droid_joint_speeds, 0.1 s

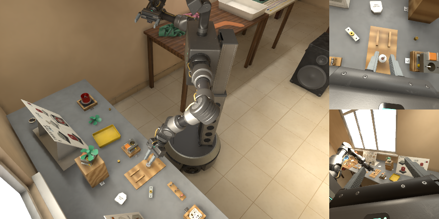R joints 89 36 -36 138 -53 -8 -61, 395 -19 570, 27 96 -7, 96 -25 14, 110. L joints -2 106 -47 121 -17 -37 -41, 351 636 88, 46 35 -82, 61 -79 0, 30. Torso joints 747. Base. Camera 260 1286 1216, 1 -68 -73, -100 -2 1

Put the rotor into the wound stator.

[0.00, 0.00, 0.00, 0.00, 0.00, 0.00, 0.00, 0.00, 0.00, -0.03, 0.00, -0.01, 0.01, -0.02, -0.02, 0.73, 0.000, 0.000, 0.000, 0.00]
